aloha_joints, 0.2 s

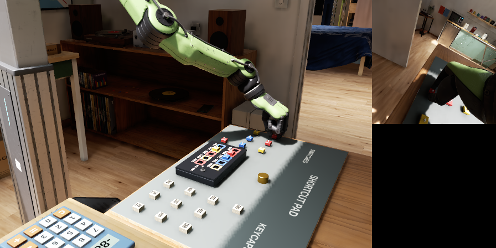R joints 7 37 51 -43 82, 413 -594 28, 14 0 -99, 20 -98 3, 3, tips 15 33 124, 16 59 126, 7 44 72, -10 40 63. Torso joints 797. Base. Camera -452 -1083 445, 65 66 -37, 72 -70 0
[0.119, 0.642, 0.883, -0.742, 1.426, 0.03, 0.015, 0.033, 0.124, 0.016, 0.059, 0.126, 0.007, 0.044, 0.072, -0.010, 0.040, 0.063, 0.797, 0.000, 0.000, 0.000]

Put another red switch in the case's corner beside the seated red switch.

[0.049, 0.675, 1.019, -0.811, 1.476, 0.00, 0.015, 0.041, 0.122, 0.016, 0.052, 0.123, 0.007, 0.044, 0.069, -0.010, 0.040, 0.060, 0.797, 0.000, 0.000, 0.000]
